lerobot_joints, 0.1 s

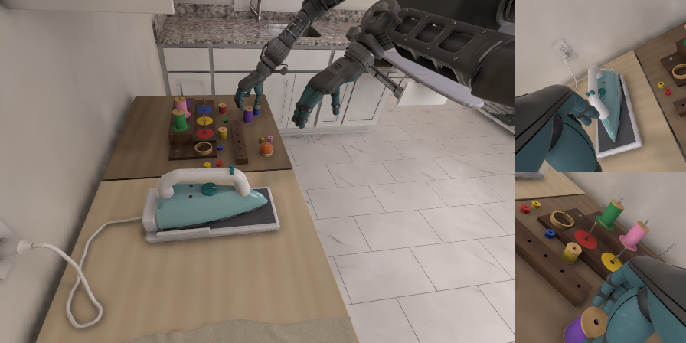R joints -21 64 -16 124 15 -51 59, 396 -342 69, 0 0 -100, 100 -9 0, 38, tips 15 20 125, 24 73 126, 7 73 125, -10 40 66. L joints 78 39 -94 136 38 -93 97, 395 60 254, 0 0 -100, -100 0 0, 96, tips 15 12 123, 21 -106 124, 4 -106 125, -13 -107 122. Torso joints 550. Base. Camera 778 494 567, -34 -65 -68, -91 42 6
{"right_j1.pos": -21.4, "right_j2.pos": 63.8, "right_j3.pos": -15.7, "right_j4.pos": 123.6, "right_j5.pos": 14.7, "right_j6.pos": -51.2, "right_j7.pos": 58.6, "right_grip.pos": 39, "right_thumb_x.pos": 14.9, "right_thumb_y.pos": 20.1, "right_thumb_z.pos": 124.7, "right_index_x.pos": 24.0, "right_index_y.pos": 72.8, "right_index_z.pos": 125.5, "right_middle_x.pos": 6.7, "right_middle_y.pos": 72.8, "right_middle_z.pos": 125.0, "right_ring_x.pos": -9.9, "right_ring_y.pos": 40.1, "right_ring_z.pos": 65.7, "left_j1.pos": 78.0, "left_j2.pos": 39.0, "left_j3.pos": -94.0, "left_j4.pos": 135.8, "left_j5.pos": 38.3, "left_j6.pos": -93.0, "left_j7.pos": 96.5, "left_grip.pos": 100, "left_thumb_x.pos": 15.0, "left_thumb_y.pos": 12.0, "left_thumb_z.pos": 123.1, "left_index_x.pos": 21.0, "left_index_y.pos": -105.7, "left_index_z.pos": 124.2, "left_middle_x.pos": 4.0, "left_middle_y.pos": -106.3, "left_middle_z.pos": 125.3, "left_ring_x.pos": -12.5, "left_ring_y.pos": -106.9, "left_ring_z.pos": 121.6, "t1.pos": 550.3, "forward.pos": 0.0, "left.pos": 0.0, "turn_left.pos": 0.0}

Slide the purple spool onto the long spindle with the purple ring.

{"right_j1.pos": -21.0, "right_j2.pos": 62.5, "right_j3.pos": -16.7, "right_j4.pos": 122.2, "right_j5.pos": 13.6, "right_j6.pos": -50.4, "right_j7.pos": 58.1, "right_grip.pos": 34, "right_thumb_x.pos": 14.9, "right_thumb_y.pos": 23.1, "right_thumb_z.pos": 124.7, "right_index_x.pos": 24.0, "right_index_y.pos": 69.7, "right_index_z.pos": 125.5, "right_middle_x.pos": 6.7, "right_middle_y.pos": 69.5, "right_middle_z.pos": 125.0, "right_ring_x.pos": -9.9, "right_ring_y.pos": 40.2, "right_ring_z.pos": 65.5, "left_j1.pos": 77.9, "left_j2.pos": 39.0, "left_j3.pos": -94.0, "left_j4.pos": 135.8, "left_j5.pos": 38.2, "left_j6.pos": -93.0, "left_j7.pos": 96.5, "left_grip.pos": 100, "left_thumb_x.pos": 15.1, "left_thumb_y.pos": 12.0, "left_thumb_z.pos": 123.1, "left_index_x.pos": 21.1, "left_index_y.pos": -105.7, "left_index_z.pos": 124.2, "left_middle_x.pos": 4.0, "left_middle_y.pos": -106.3, "left_middle_z.pos": 125.3, "left_ring_x.pos": -12.5, "left_ring_y.pos": -106.9, "left_ring_z.pos": 121.6, "t1.pos": 550.3, "forward.pos": 0.0, "left.pos": -0.1, "turn_left.pos": 0.0}
